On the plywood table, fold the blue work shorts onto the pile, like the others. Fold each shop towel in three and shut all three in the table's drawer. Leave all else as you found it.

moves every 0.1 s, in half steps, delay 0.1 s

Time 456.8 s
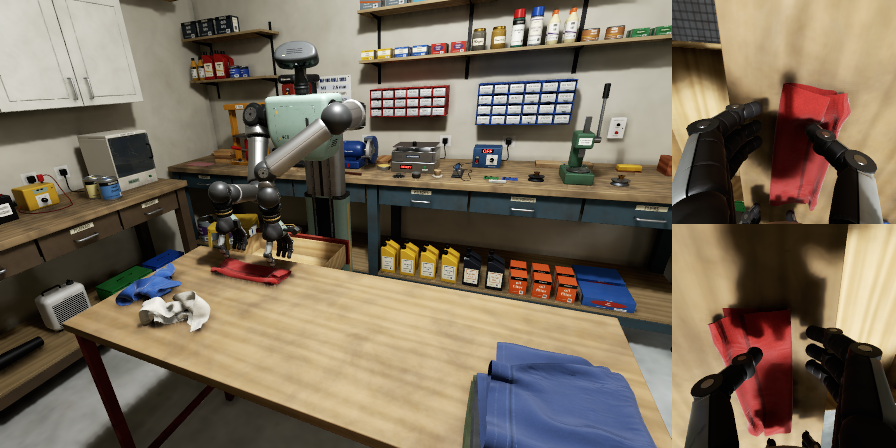C522 R395645554502600505541495591050t500466645i523533646m500533647r477533646e406612638 L444645529502600505459505409050t500534645i523467647m500467647r477467647e501529545

hold
hold
hold
hold
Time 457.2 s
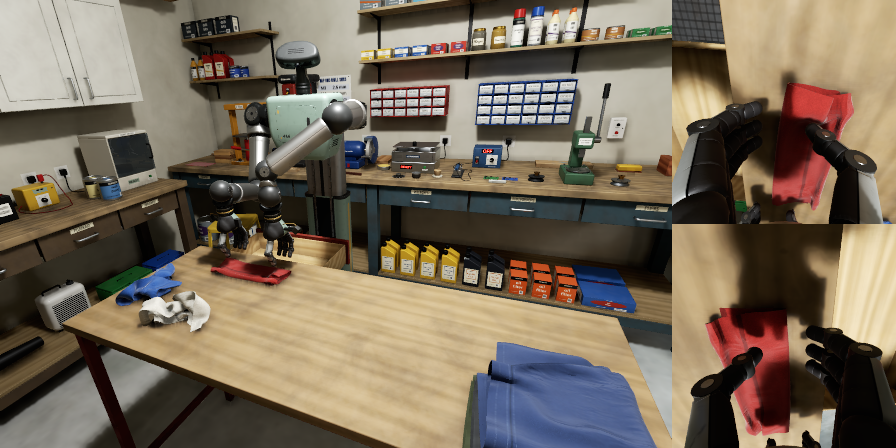C522 R395645554502600505541495591050t500466645i523533646m500533647r477533646e406612638 L444645530502600505459505409050t500534645i523467647m500467647r477467647e500530545

hold
hold
hold
hold
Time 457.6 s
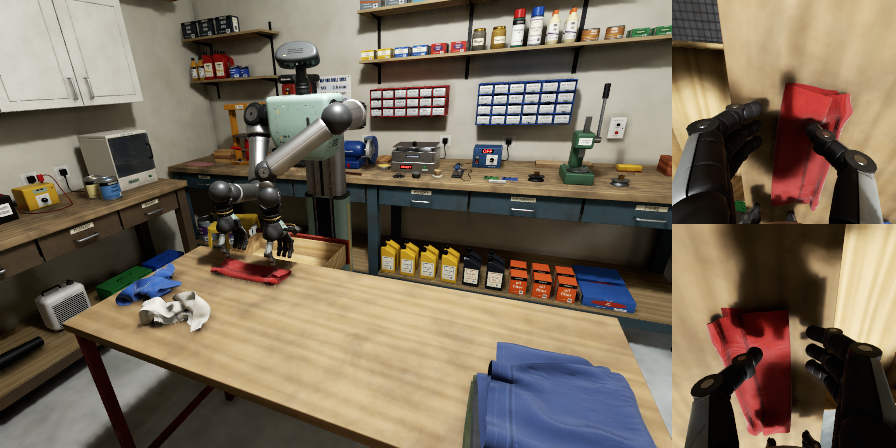C522 R395645554502600505541495591050t500466645i523533646m500533647r477533646e406612638 L444645530502600505459505409050t500534645i523467647m500467647r477467647e500530545

hold
hold
hold
hold
R500502502 L500502504
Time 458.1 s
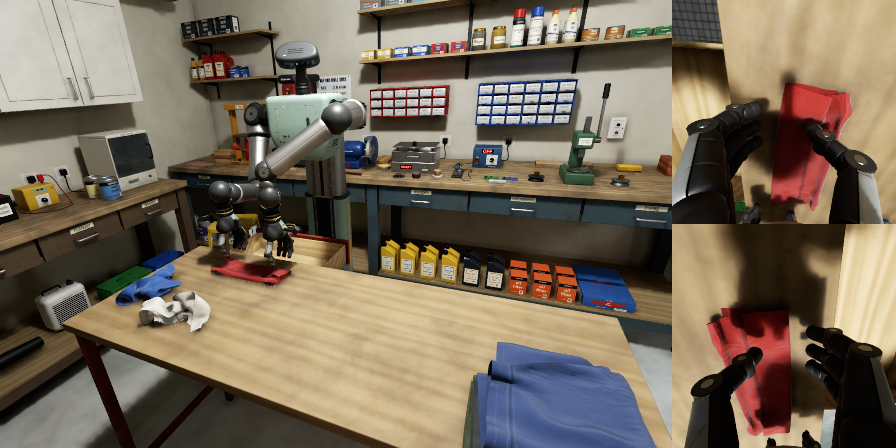C522 R395645554502600505541495591050t500466645i523533646m500533647r477533646e406612638 L444645530502600505459505409050t500534645i523467647m500467647r477467647e500530545

R500506504 L500506502
R500510504 L500510502
R500514504e508500498 L500512502
R500518504 L500518504
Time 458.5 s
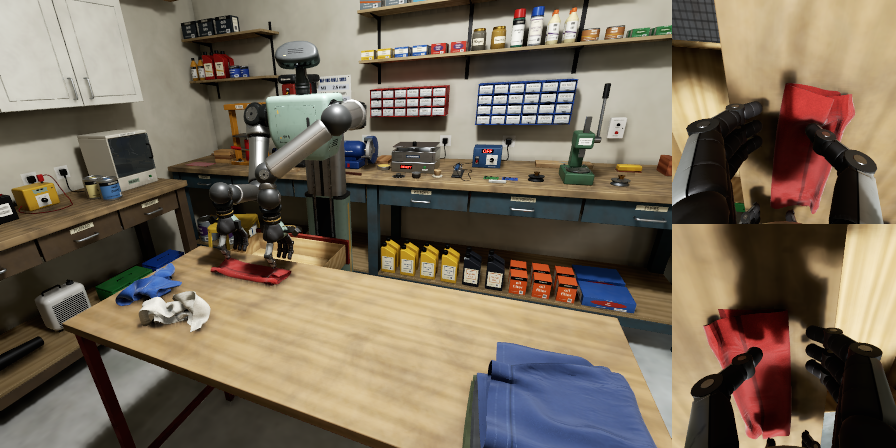C522 R395647554502600505541495591050t500466645i523533646m500533647r477533646e406612639 L444647530502600505459505409050t500534645i523467647m500467647r477467647e500531545

R500518504 L500520504
R500518504 L500518504
R500516504 L498514502
R500512504 L498512502
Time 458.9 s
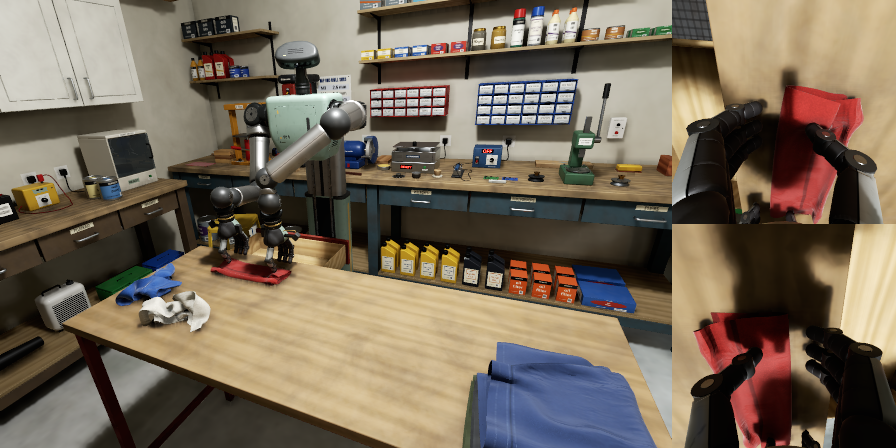C522 R395651555502600505541495591050t500466645i523533646m500533647r477533646e407613640 L444651530502600505459505409050t500534645i523467647m500467647r477467647e499534545

R500508504 L500508502
hold
hold
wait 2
L500498502500502500500
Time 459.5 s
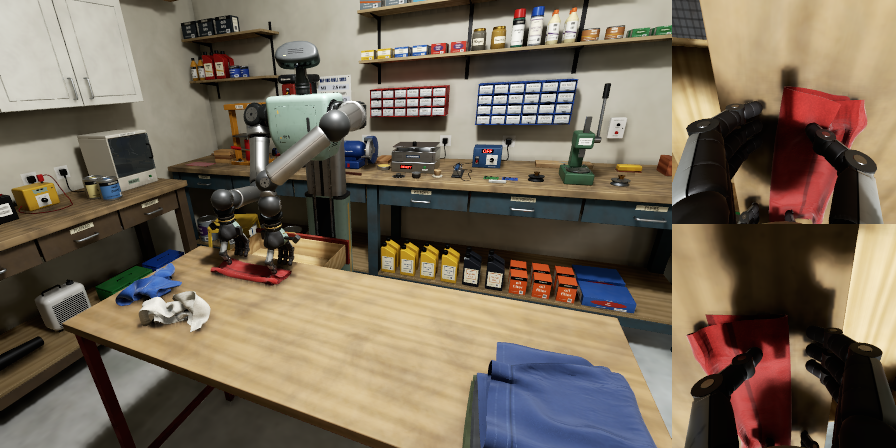C522 R395653555502600505541495591050t500466645i523533646m500533647r477533646e407613640 L444653530502600505459505409050t500534645i523467647m500467647r477467647e498535545

R498500502500502498500 L500500502
hold
R500500500500500500500 L500502504
R500500502
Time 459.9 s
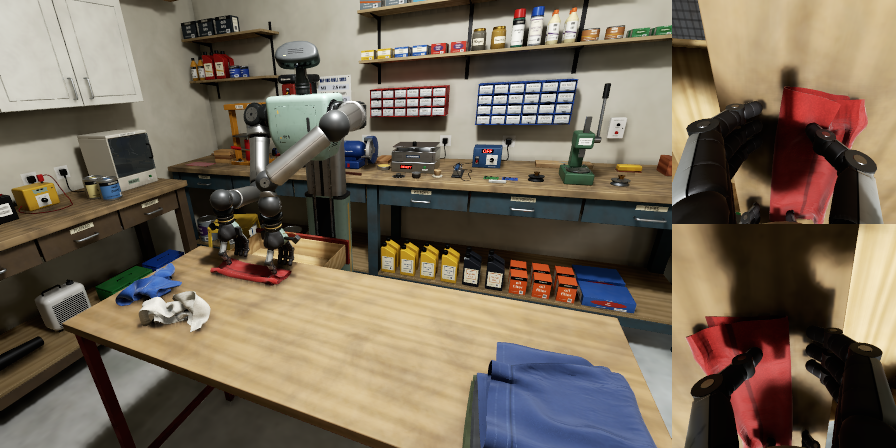C522 R395653555503600505542494591050t500466645i523533646m500533647r477533646e407613640 L444653530502600505458505409050t500534645i523467647m500467647r477467647e498535545

R500502502 L500500502
R502502508 L502500506
R506500514 L506502516498500502500
R508500520498500500500 L510502524
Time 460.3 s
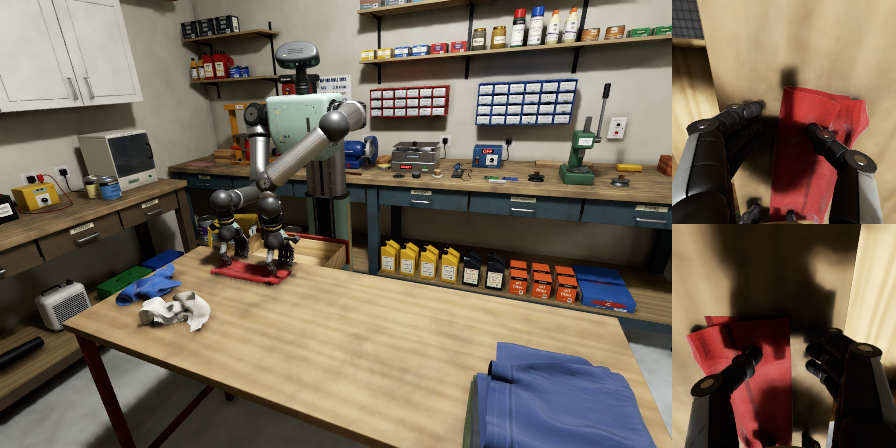C522 R395654555503600505541495591050t500466645i523533646m500533647r477533646e407614641 L444654531502600505458505409050t500534645i523467647m500467647r477467647e498536545

R510500522 L512502524
R510502522498500502500 L512502524498500500500
R508502520498500502500 L510502524
R508502522 L510502524498500500500
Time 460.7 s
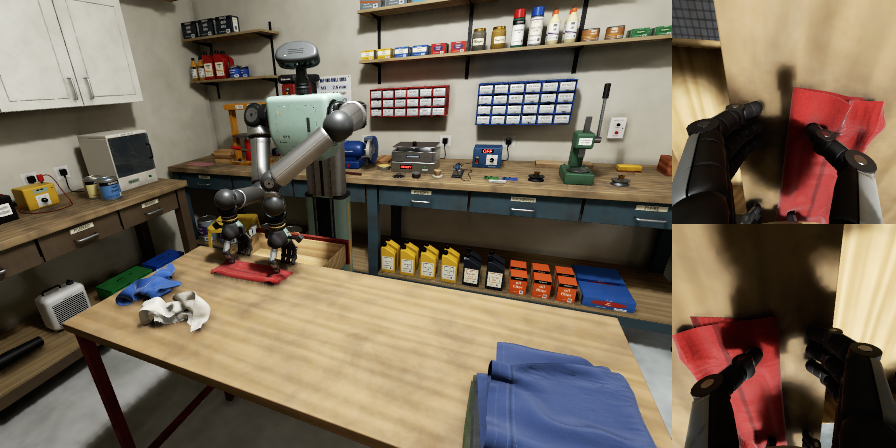C522 R397654559502600504541496591050t500465645i523533646m500533647r477533646e408616645 L446655535501600503458504409050t500535645i523467647m500467647r477467647e501536545

R508500522498500500500 L510502522
R508502522 L510502524498500502500
R508502520498500500500 L512500526
R510502520498500502500 L512500524498500500500
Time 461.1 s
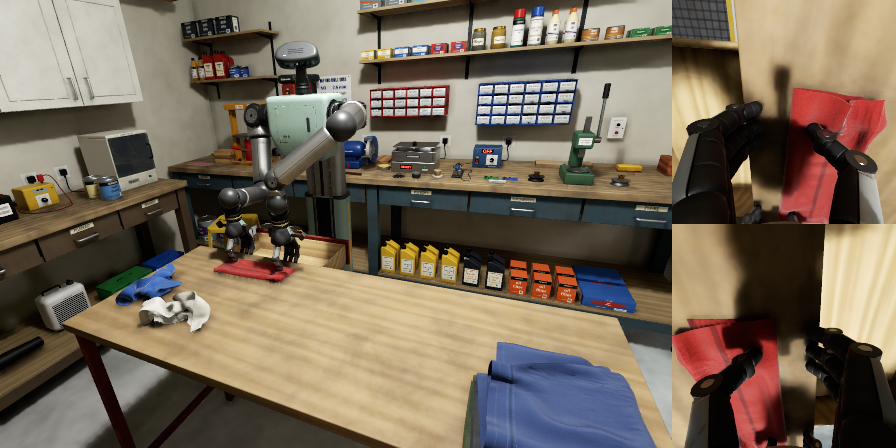C522 R399655563501600502541497591050t500465645i523533646m500533647r477533646e409617650 L448655540501600502458502409051t500535645i523467647m500467647r477467647e504536544

R510502522 L510502524
R508500522498500500500 L510502524498500500500
R508500522 L510500524
R508502520496500502500t500501500 L510502522496500502500t500499499
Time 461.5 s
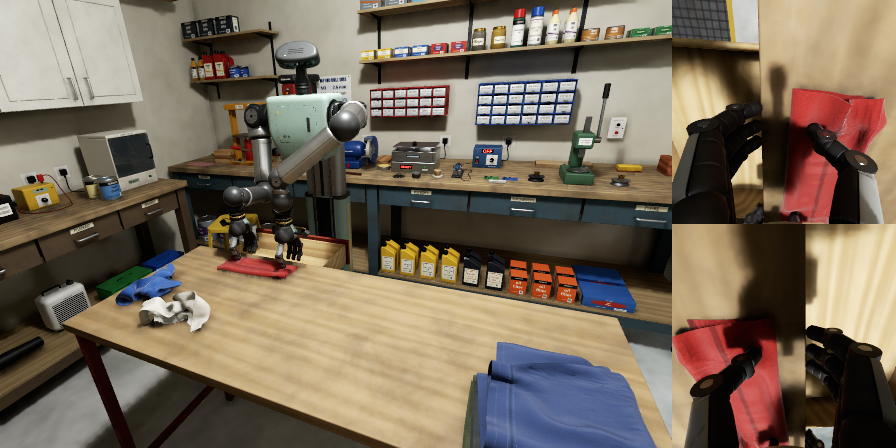C522 R401655567501600500541499591050t500465645i523533646m500533647r477533646e410619655 L450655545500600500458500409051t500535645i523467647m500467647r477467647e507536544

R508504518488502506500 L508504518488498506500
R506506516482504508500 L506506516484496508500t500498500
R506504514482504508500 L504504516482496508500
R506504514482504508500 L504504516482496510500
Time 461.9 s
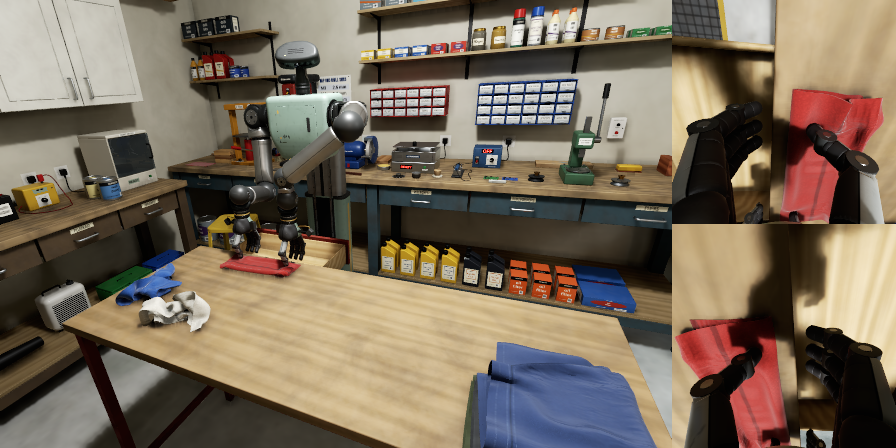C522 R402656570497600492543509590050t500465645i523533646m500533647r477533646e409621663 L452656548496600492460492409051t500535644i523467647m500467647r477467647e510536544

R504504512480504508500 L504506514482496510500
R506506512480504506500 L504506512480496510500
R506506512480504506500 L504506512480496508500
R506506512480504508500 L504508514482496510500
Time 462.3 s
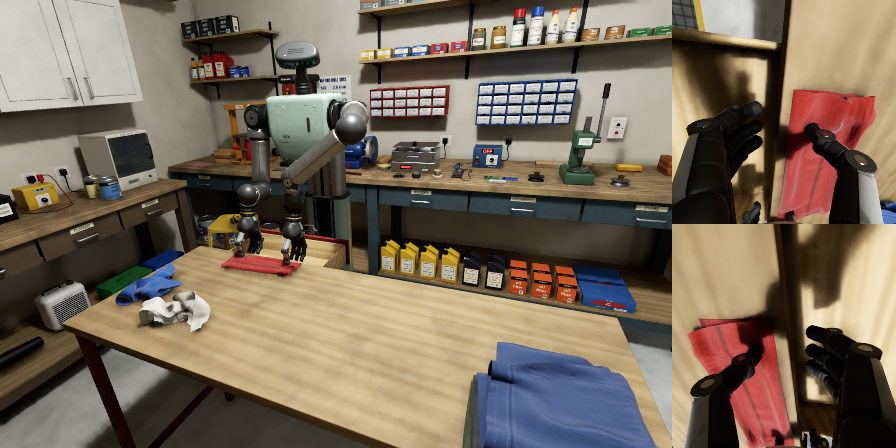C522 R404657573490597479544523587050t500465645i523533646m500533647r477533646e402622673 L452657550490597478463476410050t500534645i523467647m500467647r477467647e511539543

R504506512480504508500 L504508514482496510500
R506508510480502506500 L504508512482496510500t500500499
R506508508480502506500 L504508512482496510500t500500499
R508508510480502506500 L504508512482496510500t500499500
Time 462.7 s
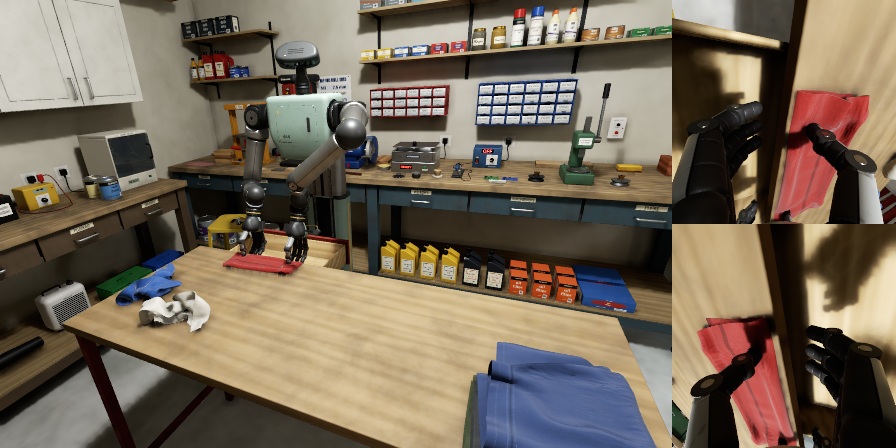C522 R405659574484592465545539581050t500465645i523533646m500533647r477533646e385619680 L453659552484592465468461413050t500535645i523467647m500467647r477467647e511543544

R508506510480504506500 L504508510482496510500t500499500
R508508510480502506500 L504508512482498510500
R508508510480502506500 L504508512482498510500
R512508512482502504500 L502510510482496512500t500498500
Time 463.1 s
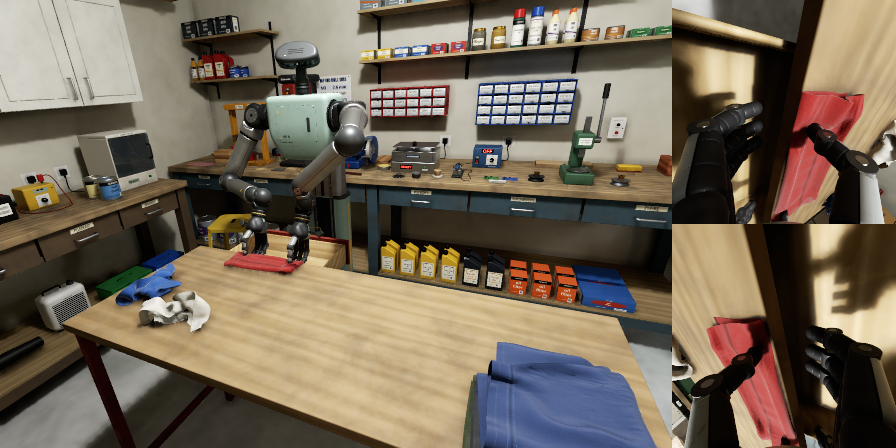C522 R405660576478585452544553572050t500465645i523533646m500533647r477533646e360607673 L454660554478585452474448419051t500536645i523467647m500467647r477467647e510548544

R512510512482502504500 L504510510482496512500
R512510514482502506500 L504510510482496510500
R508510514482502508500 L504510512482498510500t500496500
R504508512486502506500 L504508508486498508500t500495500
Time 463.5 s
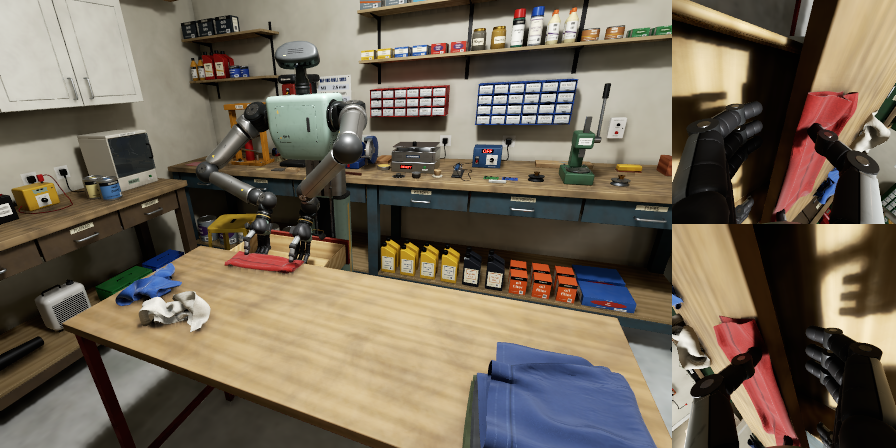C522 R407661577473576440544565562050t500465645i523533646m500533647r477533646e347588648 L454662556473576440480435427053t500537645i523467647m500467647r477467647e508555546

R500504508 Lt500494500
L502502504
R500502508 Lt500493500
L500502502502500500500t500493500
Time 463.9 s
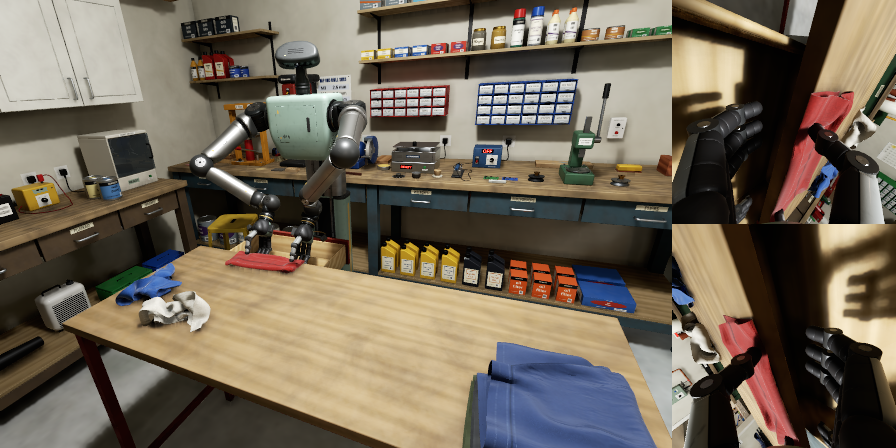C522 R407662577471571436543570557051t500464645i523533646m500533647r477533646e350579633 L454662556470570435484429431053t500537645i523467647m500467647r477467647e505558547

Lt500492499
Rt500503500
R502500502t500500499i500503500m500503500r500503500 L500500502t500495499i500497500m500497500r500497500
R502496502 L500498502t500496499
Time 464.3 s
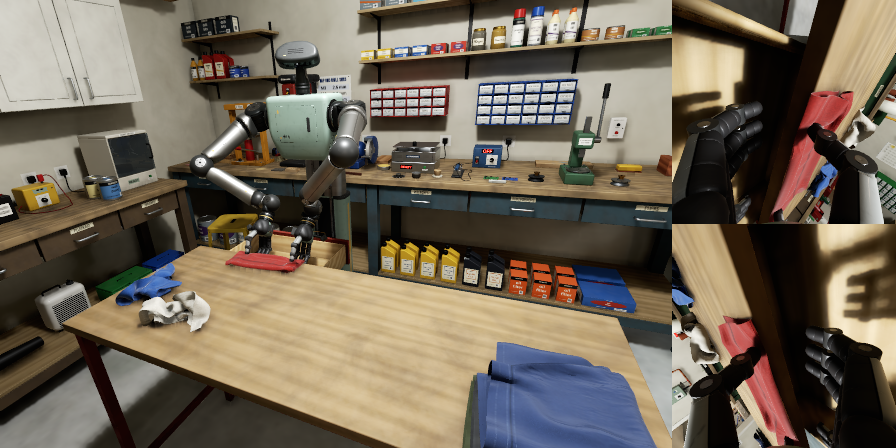C522 R407662578471571436543570558052t500464645i523533646m500533647r477533646e350579633 L454662556470570435484429431052t500536645i523467647m500467647r477467647e505558547

R502490500500498502500t500499500 L500492500
R502486498 L500486498502500498500
R502486494t500496500i500503500m500503500r500503500 L498486496t500501500i500498500m500497500r500498500
R500492492t500494500i500505500m500505500r500505500 L496490494t500508500i500495500m500494500r500495500
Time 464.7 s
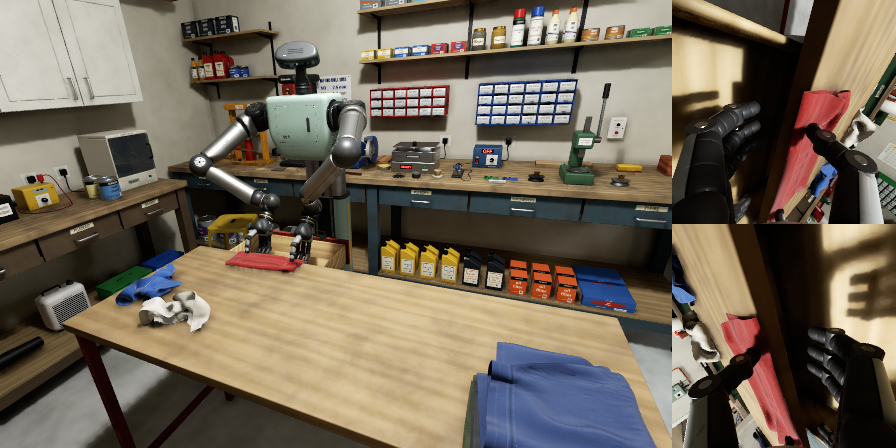C522 R407661577471571435541570558055t500463645i523536646m500536647r477536646e350579632 L454661556471571436483430430052t500534645i523464647m500465647r477464647e508558547

R496496486r500505500 L494494492t500509500i500495500m500495500r500495500
R492500482502498500500 L494498490
R490502482 L494502490
R490504486m500501500 L494504492
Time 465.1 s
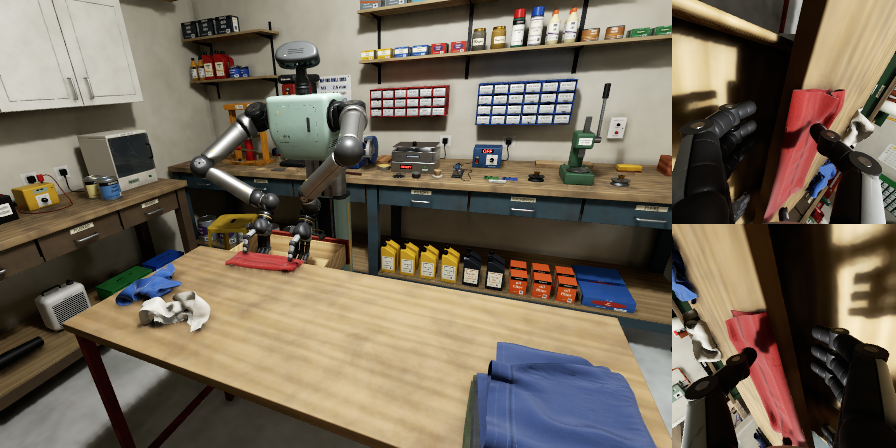C522 R406660574471571436541570559064t500458645i523540646m500540647r477540646e348582638 L453660554471571436483430430063t500541645i523460647m500460647r477460647e508556546

R496506490498500500500 L496506496
R500512496 L500512498
R502514498 L502514500
R502512502 L500510500
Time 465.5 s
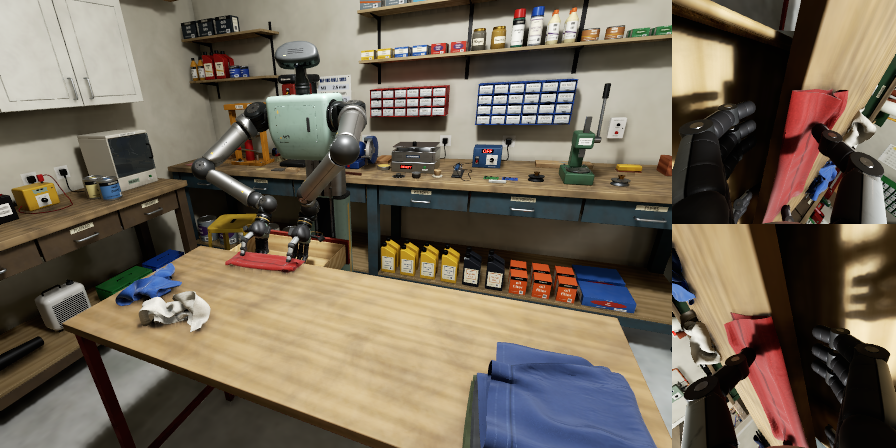C522 R404662571471571436541570559065t500458645i523540646m500541647r477541646e348585641 L452662553471571436483430430065t500542645i523460646m500459647r477460647e505555546

R502506502 L500504502
R500502502
hold
R500500502 Lt500500501
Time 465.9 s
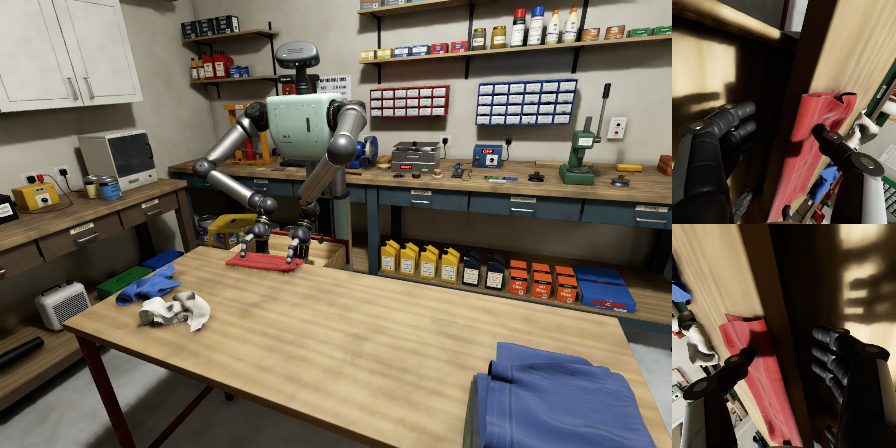C522 R405663571471571436541570558067t500456645i523540646m500541647r477541646e349585641 L452663552471571436483430430066t500543645i523459646m500459647r477460647e503555547

Rt500502500
hold
R500500500500502500500t500502501 L498498500
Lt500499500
Rt500503501 L500500500
R502500506 L502500504
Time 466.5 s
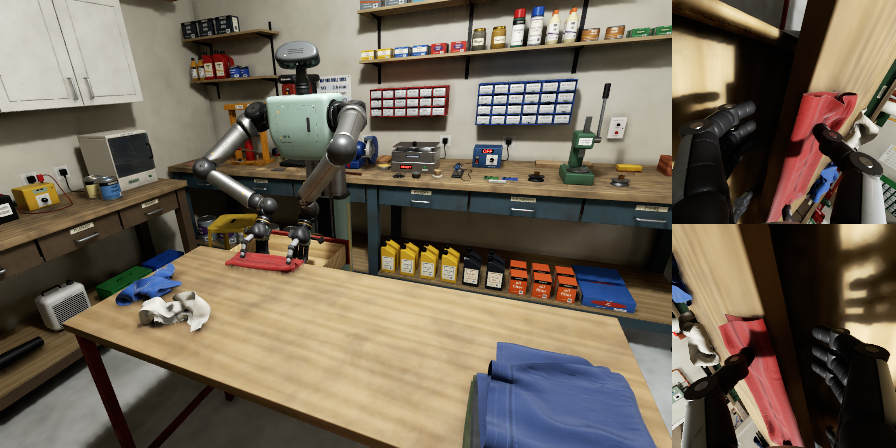C522 R404663571470571436541570558066t500456645i523540646m500541647r477541646e349585640 L452663552471571436483430430067t500543645i523459646m500459647r477460647e503555547

R504500510 L502500508t500499500
R506500514 L504500510t500498500
R508500518 L506500510
R508500520 L506500512
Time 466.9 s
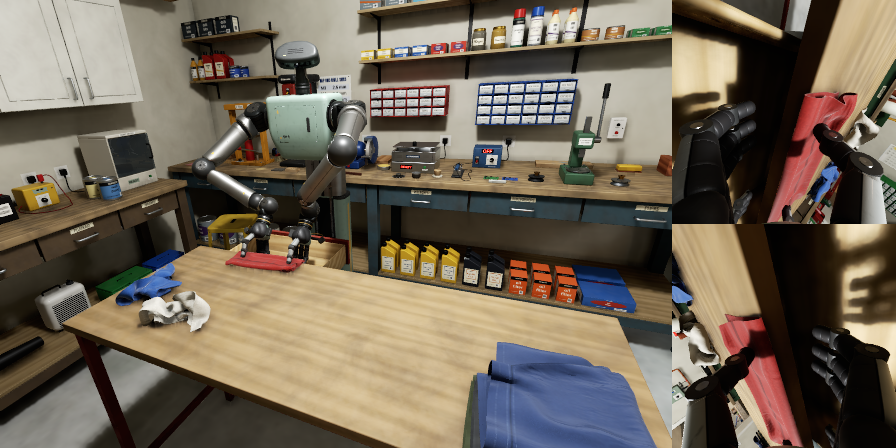C522 R405663572470571436542570558067t500456646i523540646m500541647r477541646e349584639 L452663553471571436483430430067t500544645i523459646m500459647r477460647e504556547

R508500518t500504499 L506500512t500497499
R510500518t500504499 L504500512
R510500518t500505499 L504500510
R508500518 L504500510
